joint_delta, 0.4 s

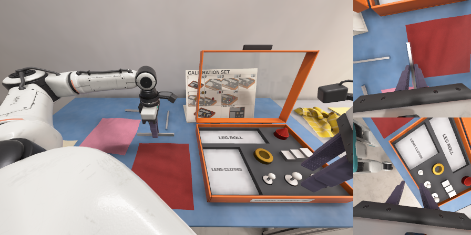R joints 98 29 -77 98 99 -105 -19, 440 -109 199, 0 0 -100, 100 0 0, 52. L joints 96 81 -95 123 91 -91 -9, 355 365 83, 0 1 -100, -77 -63 -1, 17. Torso joints 347. Base. Head 40 40. Camera 135 55 485, 59 49 -64, 64 -77 0

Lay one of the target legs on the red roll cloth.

R503499501498503497500500 L515454432586477552636494 T496 B500500500
